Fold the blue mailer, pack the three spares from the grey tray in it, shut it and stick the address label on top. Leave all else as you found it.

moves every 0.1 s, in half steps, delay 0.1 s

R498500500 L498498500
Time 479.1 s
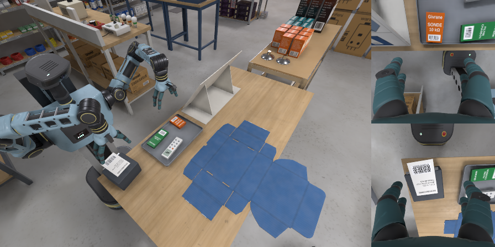C548 R418651351500600500566500575112t519434631i519566631m481566631r481434631e344599334 L467656433500600500434500425112t519566631i519434631m481434631r481566631e426616496

R498496500 L498496500
R496490500e502492500 L498490500e500492500
R496482500e500482500 L496482500e500482500
R496470500e500470500 L496470500e500472500
R496460500e502462500 L496460500e500462500
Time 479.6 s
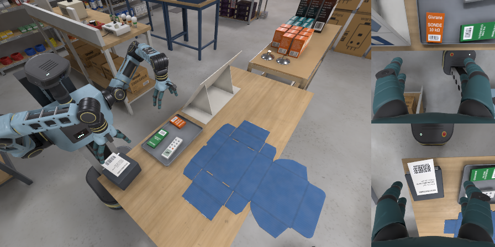C548 R418649351500600500566500575112t519434631i519566631m481566631r481434631e344597334 L467654433500600500434500425112t519566631i519434631m481434631r481566631e426614496

R498450500e502454500 L498450500e500452498
R498442500e502448500 L498440500e500446498
R498432500e502444502 L496432500e498440496
R498436500e502444502 L496434500e500442498
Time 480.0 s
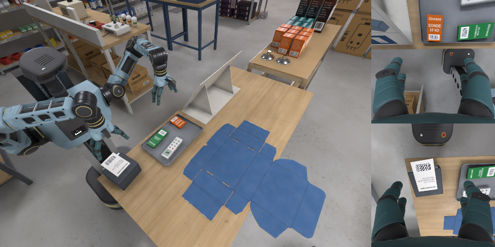C548 R418641351500600500566500575112t519434631i519566631m481566631r481434631e344589334 L467646433500600500434500425112t519566631i519434631m481434631r481566631e426605496

R496440500e502444500 L496440500e500442498
R496442500e502444500 L498440500e500442498
R498442500e502444500 L498440500e500442498
R498444500e502444500 L498442500e502444500
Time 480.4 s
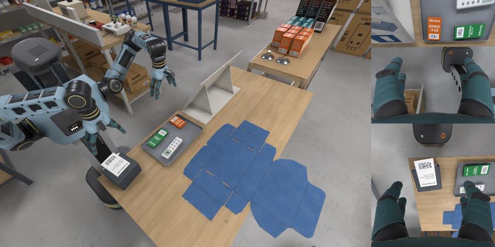C548 R418631351500600500566500575112t519434631i519566631m481566631r481434631e344580334 L467636433500600500434500425112t519566631i519434631m481434631r481566631e426596495

R496444500e502444500 L496444500e502444500
R496442500e502444500 L496442500e500444500
R496442500e502444500 L496442500e500444500
R498440500e502444500 L498440500e500442498
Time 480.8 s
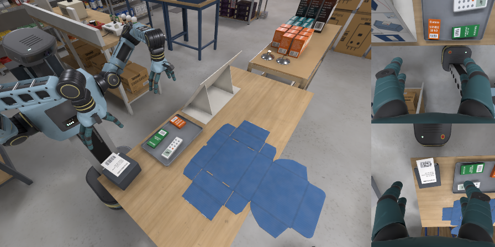C548 R418622351500600500566500575112t519434631i519566631m481566631r481434631e344571334 L467627433500600500434500425112t519566631i519434631m481434631r481566631e426587495

R498444500e502444500 L498442500e500444500
R498446502e502444500 L498444502e502444500
R496444502e502444500 L498444502e500444500
R496444500e500444500 L496444500e500444500
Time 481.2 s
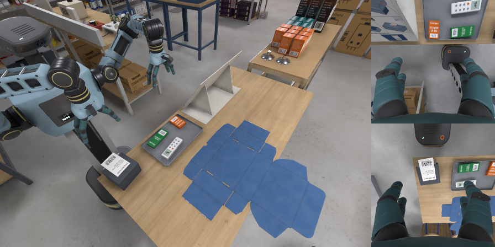C548 R419613351500600500566500575112t519434631i519566631m481566631r481434631e344562334 L467618433500600500434500425112t519566631i519434631m481434631r481566631e426578496

R496440500e500444500 L496442500e500444498
R496444500e502446500 L496442500e502444498
R496442500e502446500 L496442500e500444498
R496446500e502446500 L496444500e502446500
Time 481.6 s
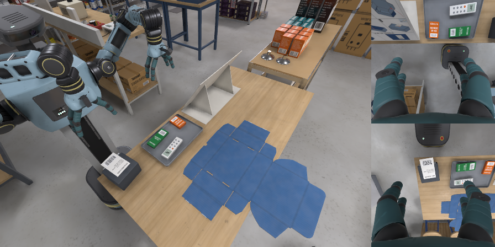C548 R418604351500600500566500575112t519434631i519566631m481566631r481434631e344553334 L467609433500600500434500425112t519566631i519434631m481434631r481566631e426569495

R498444500e502446500 L496444500e502444500
R498442500e502444500 L498442500e502444498
R496442500e502444500 L498442500e500442498
R496442500e502444500 L498442500e500442498
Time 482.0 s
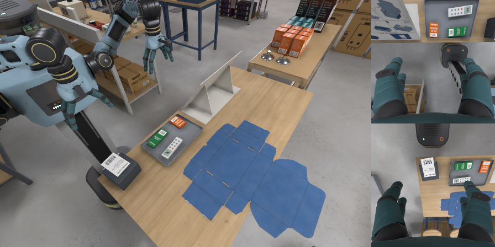C548 R419595351500600500566500575112t519434631i519566631m481566631r481434631e344544334 L467600433500600500434500425112t519566631i519434631m481434631r481566631e426560495

R496444500e502444500 L496442500e500444500
R496444500e502444500 L496442500e500444500
R496446500e502446498 L496444500e502444500
R496444500e502446498 L496444500e502444500
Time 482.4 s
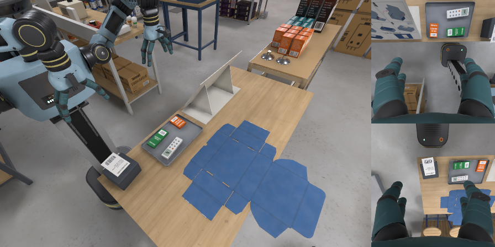C548 R418586351500600500566500575112t519434631i519566631m481566631r481434631e344535334 L467590433500600500434500425112t519566631i519434631m481434631r481566631e426551495

R496448500e502446498 L496448500e502446500
R496454500e502446498 L496454500e502448502
R496464500e502456498 L496462500e502458502
R498474500e502468500 L496474502e502470500
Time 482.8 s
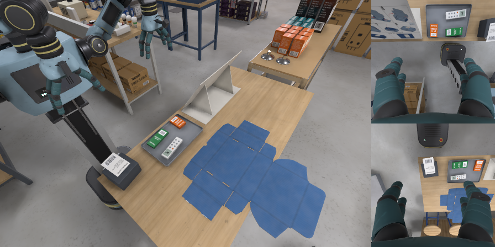C548 R418578351500600500566500575112t519434631i519566631m481566631r481434631e344526334 L467583433500600500434500425112t519566631i519434631m481434631r481566631e426542496

Re502484500 L496484502
hold
R496496500
hold
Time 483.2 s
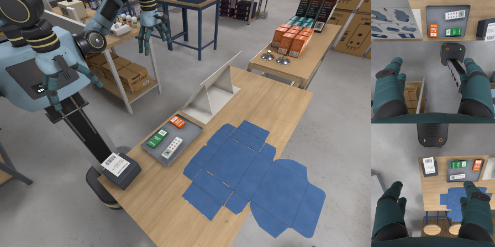C548 R419576351500600500566500575112t519434631i519566631m481566631r481434631e344524334 L467580433500600500434500425112t519566631i519434631m481434631r481566631e426540496

hold
L496498500 B501501500
B506505500
B512510500
B519516501
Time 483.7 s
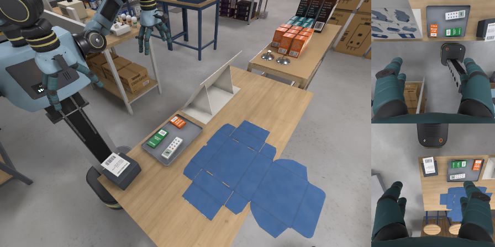C548 R420576351500600500566500575112t519434631i519566631m481566631r481434631e347524334 L468580433500600500434500425112t519566631i519434631m481434631r481566631e430540496

B525521501
R506500501 B531526501
B536531501
B540534501
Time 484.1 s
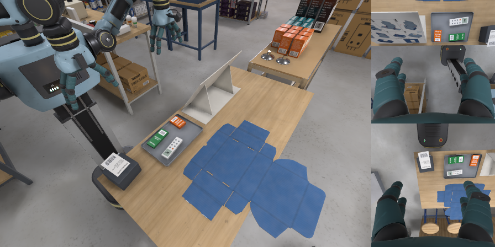C548 R436576351500600500566500575112t519434631i519566631m481566631r481434631e365524334 L485580433500600500435500424112t519566631i519434631m481434631r481566631e446540496

B544537501
B547540502
B550543502
B552544501
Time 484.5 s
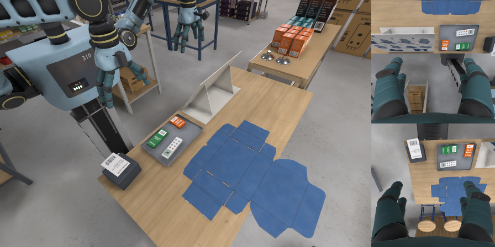C548 R463576351500600500565500576112t519434631i519566631m481566631r481434631e392524333 L511580434500600500435500424112t519566631i519434631m481434631r481566631e473540496

B553545501
B553545502
B552545502
B550543501
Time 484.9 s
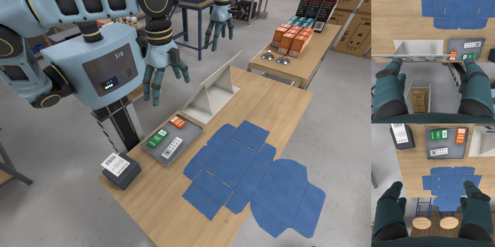C548 R494576351500600500565500576112t519434631i519566631m481566631r481434631e423524333 L542580434500600500435500424112t519566631i519434631m481434631r481566631e503540497

B548541501
B546539502
B543536502
B538532501
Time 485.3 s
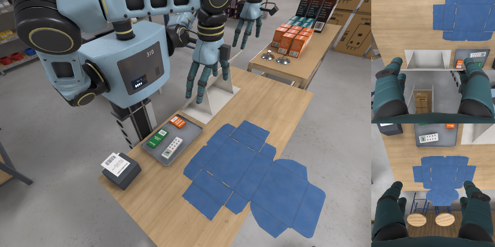C548 R522576352500600500565500576112t519434631i519566631m481566631r481434631e450524333 L569580435500600500436500423112t519566631i519434631m481434631r481566631e529540497

B533528501
B527523501
B521518500
B515513500
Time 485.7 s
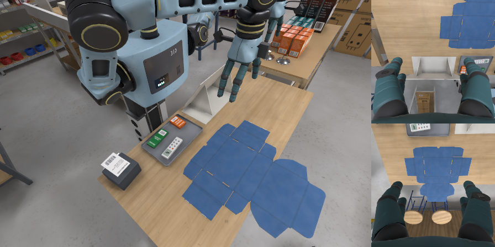C548 R540576352499600500564500576112t519434631i519566631m481566631r481434631e466524333 L587580435499600500436500423112t519566631i519434631m481434631r481566631e545540497

B509508500
hold
hold
hold
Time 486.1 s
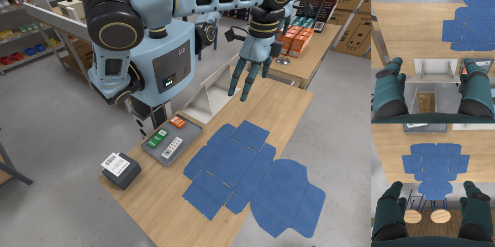C548 R544576352499600500564500576112t519434631i519566631m481566631r481434631e469524333 L592580435500600500436500423112t519566631i519434631m481434631r481566631e549540497

hold
hold
R510522521531502493500t500502500i500498500m500498500r500502500
R514542542564504485500t500512500i500488500m500488500r500512500
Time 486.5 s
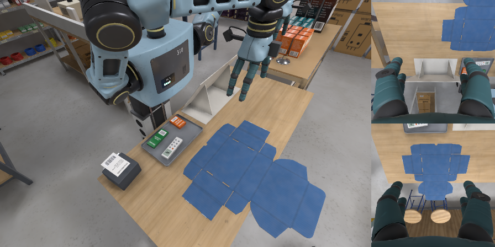C548 R544576352500600501564500576112t519434631i519566631m481566631r481434631e470524332 L591580435500600500436500423112t519566631i519434631m481434631r481566631e549540497

R516558556589506478500
R518562558599510475500t500511500i500489500m500489500r500511500
R523558549599518475500t500511499i500490499m500490499r500510499
R526548537597530477500t500511500i500489500m500489500r500511500
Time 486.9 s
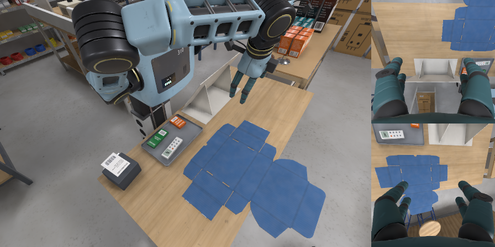C548 R548585362511589544565460565090t519447631i519554632m481554632r481446632e467536315 L591580435500600500436500423112t519566631i519434631m481434631r481566631e549540497

R530538519595542480500t500511500i500489500m500489500r500511500
R530532503592552484500t500512500i500488500m500488500r500512500
R528536483586562489500t500512500i500489500m500489500r500511500
R522546464579568495500t500512500i500489500m500489500r500511500
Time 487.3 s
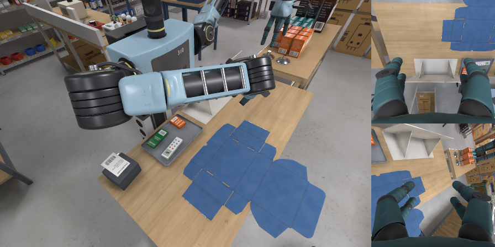C548 R554591366533554577568430520063t519462631i519541631m481541631r481459631e461554301 L591580435500600500436500423112t519566631i519434631m481434631r481566631e549541497

R515564441570576504500t500512500i500488500m500488500r500512500
R507580422563582513500t500512500i500488500m500488500r500512500
R496596413556586524500t500512500i500488500m500488500r500512500
R482606411549584532500t500506500i500487500m500487500r500513500
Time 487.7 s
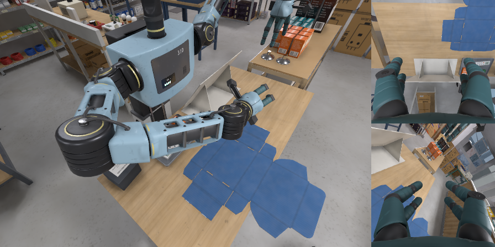C548 R558600357564526572567434465035t519476631i519528632m481528632r481472632e449571293 L591580435500600500436500423112t519566631i519434631m481434631r481566631e549541497

R457620419538578540500t500506500i500492500m500492500r500506500
R434632426529570547500i500494500m500494500r500506500
R419640433522564553500t500504499i500495498m500495498r500506498
R417640434518560554500t500510496i500484494m500484494r500517494
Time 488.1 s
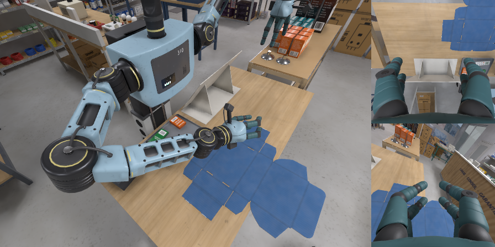C548 R552620343584530546555460427018t519483631i519518631m481518631r481481631e436579292 L591580435500600500436500423112t519566631i519434631m481434631r481566631e549540497

R440622421513558550500t500501500i500498500m500498500r500502500
R472598404505556543500e496494500
R515564381494552534500e525492497
R545536370485546525500e549482497
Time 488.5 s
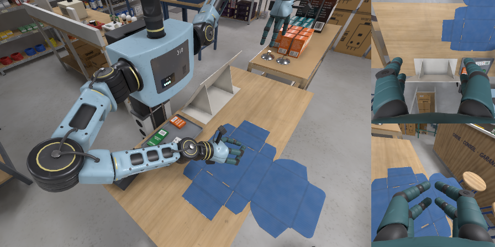C548 R543639329584549521536478409011t519486631i519513630m481513630r481487630e433579292 L591580435500600500436500423112t519566631i519434631m481434631r481566631e549540497

R543516398484532516500t500499500
R529504441
hold
R503494492498504500500
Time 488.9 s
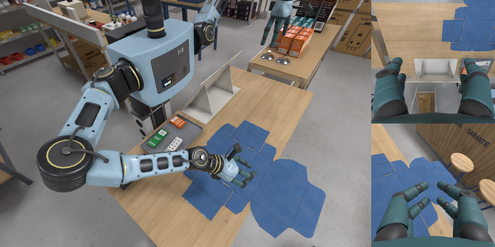C548 R549643314581558504523475406014t519485631i519515631m481515631r481485631e439577292 L591580435500600500436500423112t519566631i519434631m481434631r481566631e549540497

hold
hold
hold
R505498494498502500500
